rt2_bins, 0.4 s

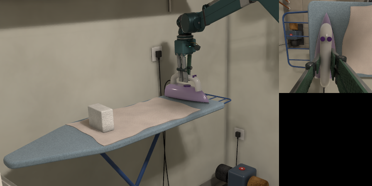R 484 -1020 1007, 0 0 -100, 71 71 0, 28. Camera 576 833 1417, 9 -96 -26, -100 -8 -5

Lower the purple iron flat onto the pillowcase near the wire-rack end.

0 146 146 162 128 128 128 255
